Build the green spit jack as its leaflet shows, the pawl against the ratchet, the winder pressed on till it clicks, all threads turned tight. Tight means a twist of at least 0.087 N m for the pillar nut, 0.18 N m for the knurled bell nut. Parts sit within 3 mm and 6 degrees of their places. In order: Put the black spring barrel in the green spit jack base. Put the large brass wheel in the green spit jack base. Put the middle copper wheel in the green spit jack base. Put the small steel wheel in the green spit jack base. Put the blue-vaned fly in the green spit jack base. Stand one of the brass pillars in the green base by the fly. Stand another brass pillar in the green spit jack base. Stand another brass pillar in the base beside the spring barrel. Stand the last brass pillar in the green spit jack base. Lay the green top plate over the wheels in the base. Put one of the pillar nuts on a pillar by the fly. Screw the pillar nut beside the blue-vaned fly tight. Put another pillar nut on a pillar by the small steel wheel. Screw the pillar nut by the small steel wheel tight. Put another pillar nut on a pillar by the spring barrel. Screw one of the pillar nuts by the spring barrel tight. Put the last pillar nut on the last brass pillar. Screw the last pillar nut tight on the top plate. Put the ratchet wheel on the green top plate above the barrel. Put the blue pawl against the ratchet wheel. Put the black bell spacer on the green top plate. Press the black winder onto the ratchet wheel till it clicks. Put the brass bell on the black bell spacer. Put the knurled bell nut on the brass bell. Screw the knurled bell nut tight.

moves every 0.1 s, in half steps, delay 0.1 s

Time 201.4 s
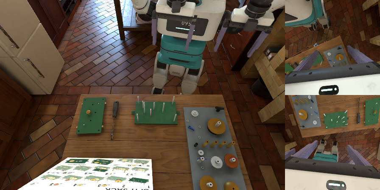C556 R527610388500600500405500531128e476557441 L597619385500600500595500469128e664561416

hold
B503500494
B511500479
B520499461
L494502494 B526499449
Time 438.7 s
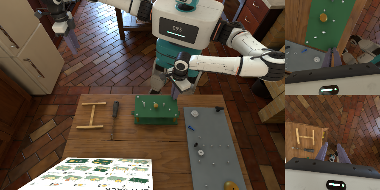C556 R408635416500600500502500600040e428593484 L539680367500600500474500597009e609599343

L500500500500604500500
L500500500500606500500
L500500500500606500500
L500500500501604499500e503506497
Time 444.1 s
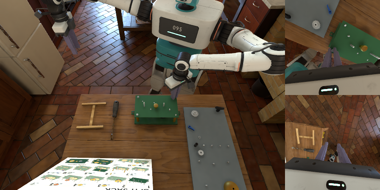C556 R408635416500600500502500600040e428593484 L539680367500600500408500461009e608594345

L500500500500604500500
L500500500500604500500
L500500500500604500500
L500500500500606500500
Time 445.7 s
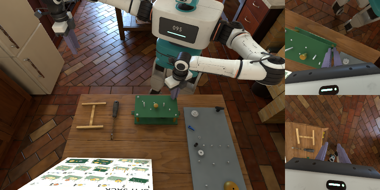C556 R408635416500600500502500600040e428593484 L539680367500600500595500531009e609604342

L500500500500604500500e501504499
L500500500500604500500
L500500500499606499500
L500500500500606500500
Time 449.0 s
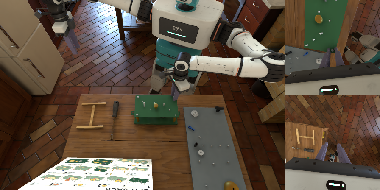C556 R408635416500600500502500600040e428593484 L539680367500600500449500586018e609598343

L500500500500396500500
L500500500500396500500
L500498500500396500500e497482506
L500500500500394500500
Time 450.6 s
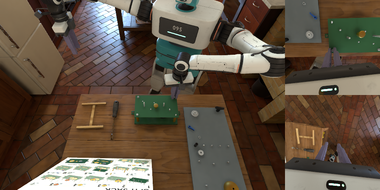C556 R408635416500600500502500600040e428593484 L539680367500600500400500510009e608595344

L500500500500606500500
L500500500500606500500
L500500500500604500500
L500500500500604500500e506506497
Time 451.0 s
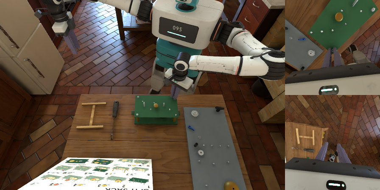C556 R408635416500600500502500600040e428593484 L539680367500600500438501579009e608598343

L500500500501604501500
L500500500500606500500
L500500500500606500500
L501500499500604500500e501508499
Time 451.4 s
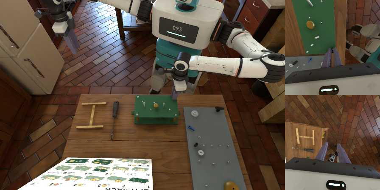C556 R408635416500600500502500600040e428593484 L539680367500600500504500600009e609600343

L501500499500604500500
L501500499500606500500
L501500499500606500500
L501500499500604500500e500504500
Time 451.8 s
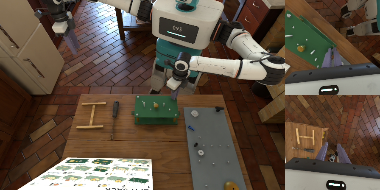C556 R408635416500600500502500600040e428593484 L539680367500600500581500558009e609603342

L501500499500604500500
L501500499500606500500
L501500499499606499500
L501500499499604499500e499504499
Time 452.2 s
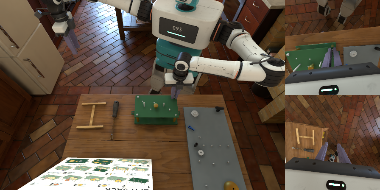C556 R408635416500600500502500600040e428593484 L539681367500600500598500482009e609605342

L501500499500604500500
L500500500500604500500
L500500500500606500500
L500500500500606500500e497502500
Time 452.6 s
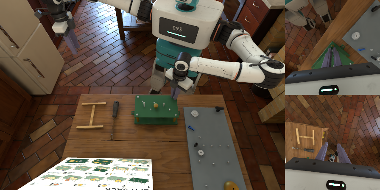C556 R408635416500600500502500600040e428593484 L539681367500600500555500417009e609607342

L500500500500598500510
L500500500500560500509
L500500500500520500500
hold
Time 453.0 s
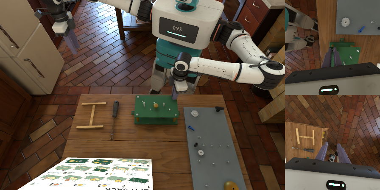C556 R408635416500600500502500600040e428593484 L539681367500600500511500401018e610607342

hold
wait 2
L500500500500456500500
L500500500500412500500
L500500500499396499500e499486501
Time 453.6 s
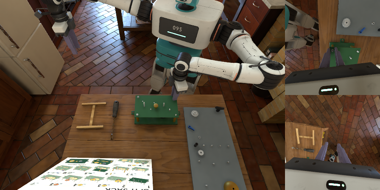C556 R408635416500600500502500600040e428593484 L539681367500600500525500403018e609607342

L500500500500394500500
L500500500500394500500
L500500500500396500500
L500500500500396500500e499490501
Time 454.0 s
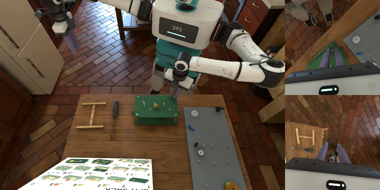C556 R408635416500600500502500600040e428593484 L539681367500600500591500459018e609605342

L500500500500394500500
L500500500500394500500
L500500500500396500500e501490501
L500500500500396500500
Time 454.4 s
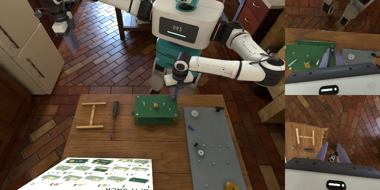C556 R408635416500600500502500600040e428593484 L539681367500600500593500538018e609603342

L500500500500394500500
L500500500500394500500e504488501
L500500500499396501500
L500500500500396500500
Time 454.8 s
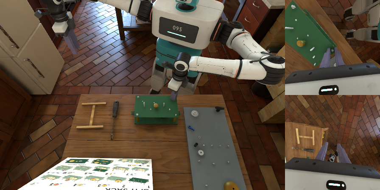C556 R408635416500600500502500600040e428593484 L539681367500600500537500593018e609601343

L500500500500394500500
L500500500500394500500e499486504
L500500500500396500500
L500500500500396500500
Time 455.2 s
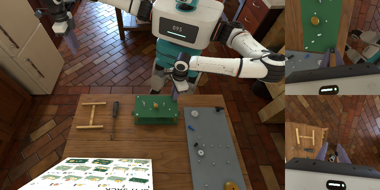C556 R408636416500600500502500600040e428593484 L539681367500600500459500591018e609599343

L500500500500396500500
L500500500500394500500e494482506
L500500500500394500500
L500500500500396500500
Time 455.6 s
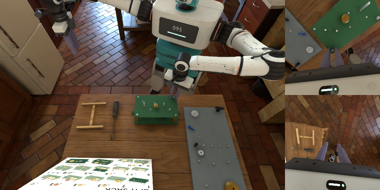C556 R408635416500600500502500600040e428593484 L539681367500600500406500533018e608596344

L500500500499396499500
L500500500499394499500
L500500500500402500482e497484506
L500500500500440500500
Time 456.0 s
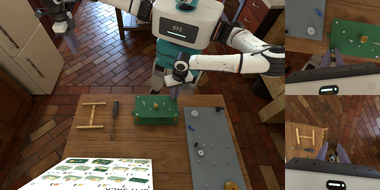C556 R408635416500600500502500600040e428593484 L539681367500600500410500456018e608593345

L500500500500480500500
hold
L500500500500508500500
L500500500500546500500
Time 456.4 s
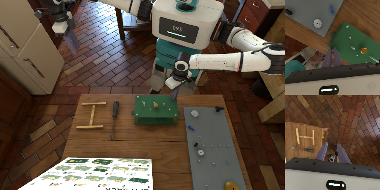C556 R408635416500600500502500600040e428593484 L539681367500600500419500441009e608592345

L500500500500588500500
L500500500500604500500
L500500500500606500500e500510497
L500500500500608500500
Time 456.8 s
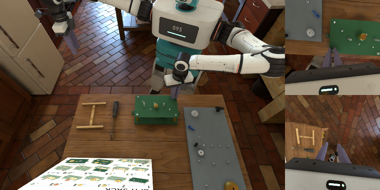C556 R408635416500600500502500600040e428593484 L539681367500600500400500502009e608595344

L500500500500608500500
L500500500500608500500
L500500500500608500500e503510497
L500500500500608500500
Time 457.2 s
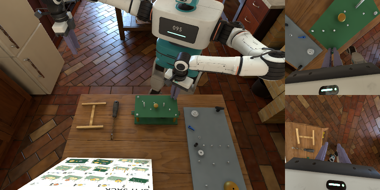C556 R408635416500600500502500600040e428593484 L539681367500600500434500575009e608598343

L500500500500608500500
L501500499500608500500
L501500499500608500500e501506499
L501500499500608500500
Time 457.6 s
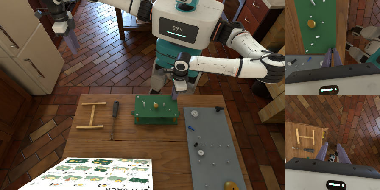C556 R408635416500600500502500600040e428593484 L539681367500600500510500599009e609601343

L501500499500608500500
L501500499499608499500
L501500499499608499500e499506499
L501500499500608500500
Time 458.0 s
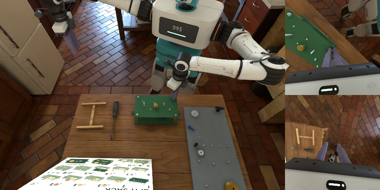C556 R408635416500600500502500600040e428593484 L539681367500600500580500560009e609603342

L501500499500608500500
L501500499499610499500e499506499
L501500499499602499500
L500500500500564500500
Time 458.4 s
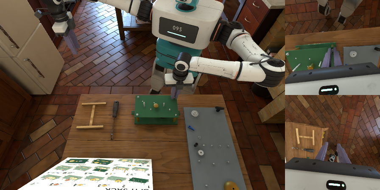C556 R408635416500600500502500600040e428593484 L539681367500600500600500493010e609605342

hold
L501502501500504500500
hold
L501502501501502499510
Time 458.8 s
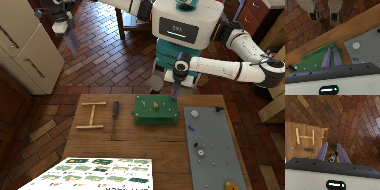C556 R408635416500600500502500600040e428593484 L539681367499600500594500465010e609605342

L501502501501502499508
hold
hold
L500498500
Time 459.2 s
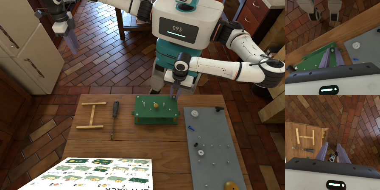C556 R408635416500600500502500600040e428593484 L539681367500600500593500464018e609606342

L500490500
L499476499499498501500
L503452494499496501500
L507434487500492500500e517462509
